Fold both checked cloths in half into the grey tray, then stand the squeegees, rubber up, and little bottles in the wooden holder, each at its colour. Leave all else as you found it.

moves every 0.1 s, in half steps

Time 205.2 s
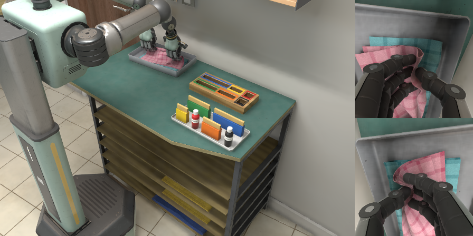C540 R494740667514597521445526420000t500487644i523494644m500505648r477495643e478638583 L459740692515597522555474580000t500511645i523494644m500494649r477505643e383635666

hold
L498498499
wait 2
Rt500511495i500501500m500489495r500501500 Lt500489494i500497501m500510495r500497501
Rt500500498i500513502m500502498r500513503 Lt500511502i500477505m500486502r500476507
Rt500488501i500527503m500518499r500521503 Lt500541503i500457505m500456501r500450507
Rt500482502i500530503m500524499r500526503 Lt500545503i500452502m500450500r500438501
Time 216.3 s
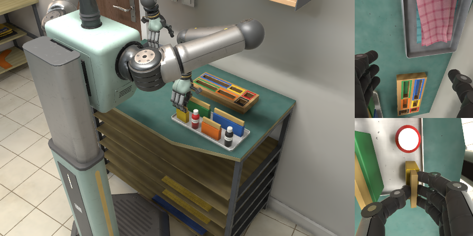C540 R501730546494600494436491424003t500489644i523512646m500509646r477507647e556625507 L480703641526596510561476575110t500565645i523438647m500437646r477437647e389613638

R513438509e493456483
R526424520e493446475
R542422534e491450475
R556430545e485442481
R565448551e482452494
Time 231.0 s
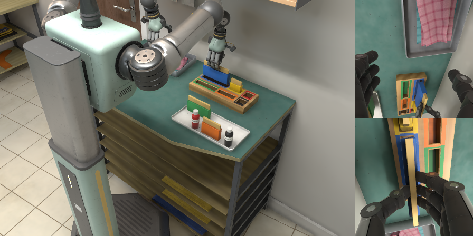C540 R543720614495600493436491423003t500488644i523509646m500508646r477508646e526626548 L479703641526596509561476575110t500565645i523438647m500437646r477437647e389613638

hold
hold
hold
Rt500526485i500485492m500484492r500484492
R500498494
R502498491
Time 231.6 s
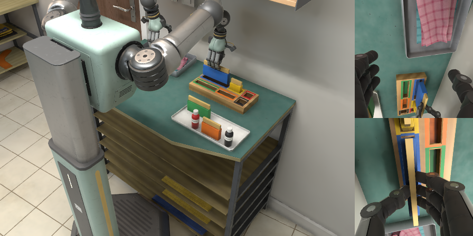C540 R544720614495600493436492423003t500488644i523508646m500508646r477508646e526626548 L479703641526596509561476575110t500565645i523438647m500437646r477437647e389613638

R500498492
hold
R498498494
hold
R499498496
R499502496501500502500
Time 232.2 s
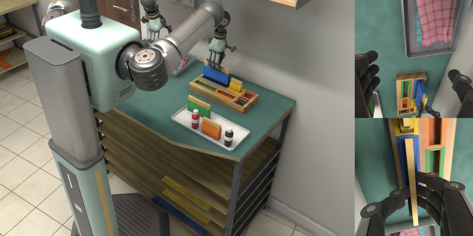C540 R544720613495600493436492423003t500488644i523509646m500508646r477508646e527626547 L479703641526596509561476575110t500565645i523438647m500437646r477437647e389613638

R498508494499498502500
R498510494
R498508494
R498508494
R498508494
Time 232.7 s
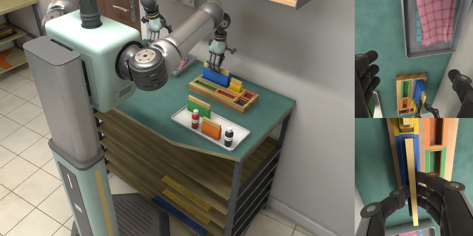C540 R544723613494600492437490423003t500488644i523509646m500508646r477508646e526628548 L479703641526596509561476575110t500565645i523438647m500437646r477437647e389613638

R499508496
R499508496
R499508496
R499506496
R498508494
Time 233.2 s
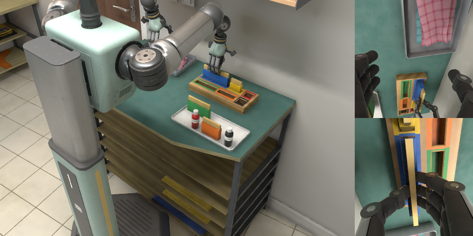C540 R544726613494600492437490423003t500488644i523509646m500508646r477508646e526630549 L479703641526596509561476575110t500565645i523438647m500437646r477437647e389613638

R498508494
R498508494
R499508496
R499508496
R499504496
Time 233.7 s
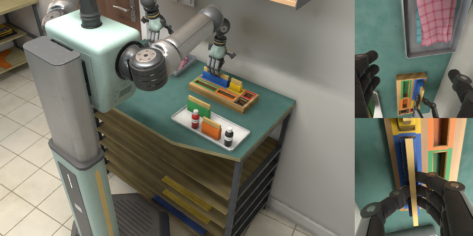C540 R544729613494600492437490423003t500488644i523509646m500508646r477508646e526632549 L479703641526596509561476575110t500565645i523438647m500437646r477437647e389613638

R498502494
R498502494
hold
hold
R499498496
hold
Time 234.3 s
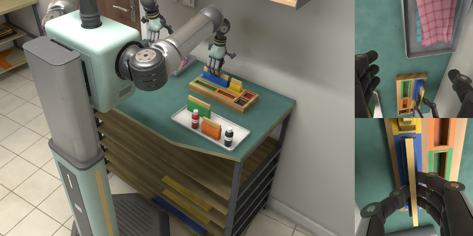C540 R544729613494600493437491423003t500488644i523509646m500508646r477508646e526632549 L479703641526596509561476575110t500565645i523438647m500437646r477437647e389613638

hold
hold
R499496496
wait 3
R498500494t500521489i500488495m500487494r500486494
R498504492t500508497i500495498m500495498r500495498
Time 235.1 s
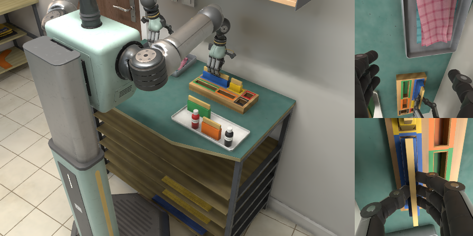C540 R544729614494600493437490423003t500488644i523509646m500508646r477508646e526632549 L479703641526596509561476575110t500565645i523438647m500437646r477437647e389613638

Rt500499500i500501500m500501500r500501500
hold
Ri500501500m500501500r500501500
Rt500500499i500501500m500501500r500501500
Rt500498500i500503500m500503500r500503500
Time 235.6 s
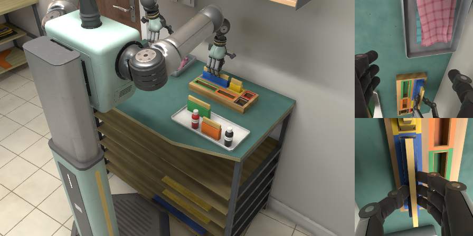C540 R544729613494600493437491423007t500485644i523511646m500510647r477510647e526632549 L479703641526596509561476575110t500565645i523438647m500437646r477437647e389613638

R498498494t500493500i500508500m500509500r500509500
R498482494t500488500i500510500m500511500r500512500
R497466490t500485500i500512500m500512500r500513500
R491454473t500491500
R483454451t500497500
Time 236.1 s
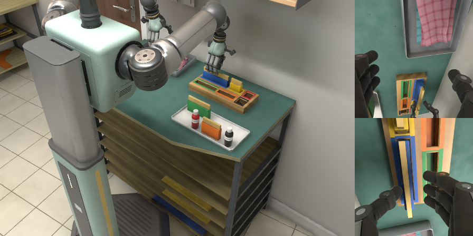C540 R542722610494600493437491423034t500472645i523524646m500523646r477524646e529627546 L479703641526596509561476575110t500565645i523438647m500437646r477437647e389613638

R474470426
R467490407
R463498402501502502500
R461502403
R460502403e542492431
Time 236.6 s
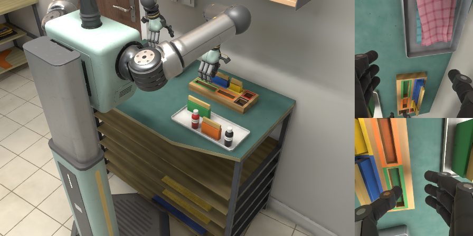C540 R533720586494600494436491424034t500473645i523525646m500525647r477525646e547621524 L480703641526596509561476575110t500565645i523438647m500437646r477437647e389613638

R460502405e533492437
R462502405498500501500
R462502405500502500500
R465504414
R470506425
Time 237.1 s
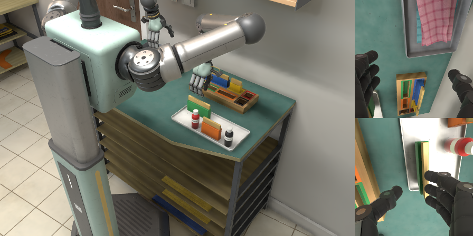C540 R522721561494600494435492424034t500473645i523525646m500525647r477525646e555620505 L479703641526596510561476575110t500565645i523438647m500437646r477437647e389613638

R480512449
R489516474
R495512489
R497504497
hold
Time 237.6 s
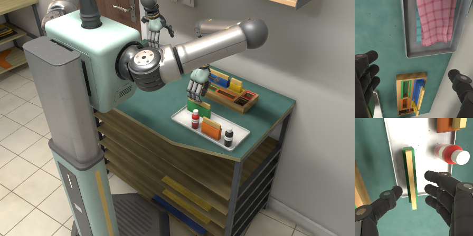C540 R520724556494600494435491424034t500473645i523525646m500525647r477525646e557622501 L480703641526596509561476575110t500565645i523438647m500437646r477437647e389613638

hold
hold
hold
R498498501
R499498502
hold
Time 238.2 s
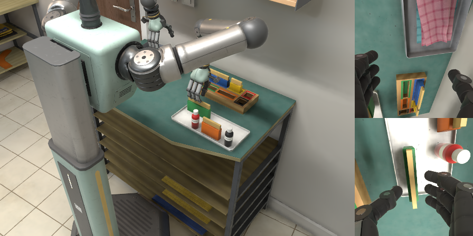C540 R520723557494600494435491424034t500473645i523525646m500525647r477525646e556622502 L480703641526596510561476575110t500565645i523438647m500437646r477437647e389613638

hold
hold
R497514497499500498500t500503500i500498500m500497500r500497500
R495528497t500504500i500496500m500495500r500495500e495508520
R496532499t500504500e496510518
R498526501t500504500i500496500m500495500r500495500e501516510
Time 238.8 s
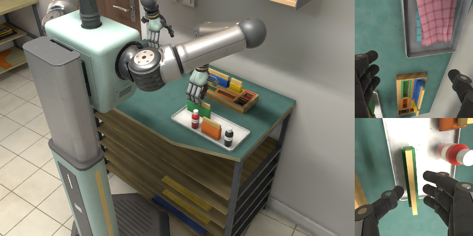C540 R520728557495600493435491424028t500476645i523522646m500521647r477521646e556623504 L480703641526596510561476575110t500565645i523438647m500437646r477437647e389613638

R499516498t500504500i500496500m500495500r500495500
Rt500504500i500496500m500495500r500495500
Rt500504500i500496500m500495500r500495500
Rt500504500i500496500m500495500r500495500
Rt500504500i500496500m500495500r500495500
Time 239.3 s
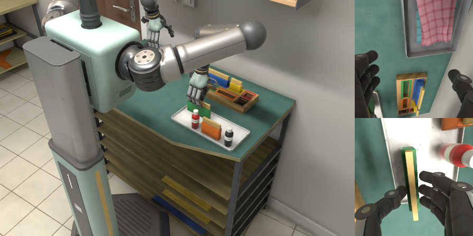C540 R520731557494600493435491424016t500481644i523517646m500514647r477515647e556625504 L480703641526596510561476575110t500565645i523438647m500437646r477437647e389613638

Rt500504500i500496500m500495500r500495500
Rt500504500i500496500m500495500r500495500
Rt500504500i500496500m500495500r500495500
Rt500504501i500496501m500495500r500495500
Rt500499501i500496501m500500499r500495500
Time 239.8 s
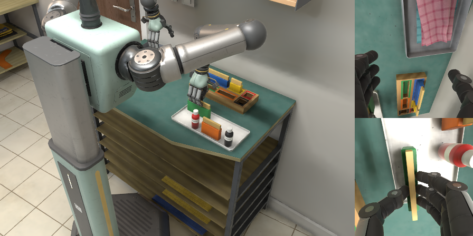C540 R520730557495600493435491424006t500485645i523511646m500509647r477509647e556625504 L479703641526596510561476575110t500565645i523438647m500437646r477437647e389613638

Rt500499500i500495500m500500499r500500499
Ri500494499
Rt500509497i500497498m500495499r500496498
Rt500520491i500493496m500490496r500489496
R498496499t500529485i500488494m500485494r500484494
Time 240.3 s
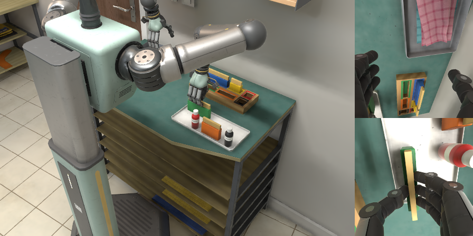C540 R520731557494600493435491424005t500485645i523508646m500508646r477507646e556625504 L480703641526596510561476575110t500565645i523438647m500437646r477437647e389613638

R498482499t500530483i500485493m500484492r500483492
R499466504
R504458524m500484492
R511454549
R515466571500498500500t500528484r500483492
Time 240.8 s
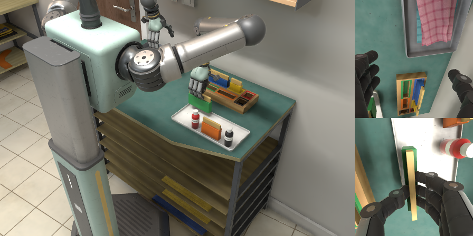C540 R521722562495600493435491424003t500487645i523508646m500507646r477507647e555621506 L480703641526596510561476575110t500565645i523438647m500437646r477437647e389613638

R517482587
R519490592
R520490590
R519492588e457498572
R518492584
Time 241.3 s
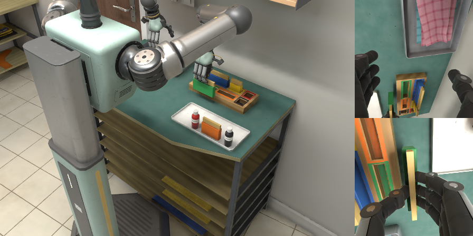C540 R526720585494600493436491424003t500487645i523508646m500507646r477507647e546620525 L480703641526596509561476575110t500565645i523438647m500437646r477437647e389613638

R517490578502498499500
R513496565
R511500547
R507504527
R503502510
